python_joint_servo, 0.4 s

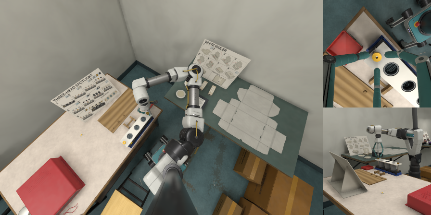R joints 110 55 -94 122 -81 91 131, 412 -159 149, 0 1 -100, -44 90 1, 40, tips 0 -26 199, 23 13 200, -23 13 200. Torso joints 249. Base. Camera 131 -47 987, 26 -25 -93, -70 -71 0
arm.servo_j([1.920, 0.953, -1.641, 2.128, -1.409, 1.593, 2.287])
arm.gripper.move(0.040)
arm.move_thumb(0.000, -0.026, 0.199)
arm.move_index(0.023, 0.013, 0.200)
arm.move_middle(-0.023, 0.013, 0.200)
torso.move(0.249)
base.move(0.000, 0.000, 0.000)

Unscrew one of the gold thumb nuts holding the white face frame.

arm.servo_j([1.928, 0.954, -1.667, 2.130, -1.416, 1.573, 2.285])
arm.gripper.move(0.041)
arm.move_thumb(0.000, -0.026, 0.200)
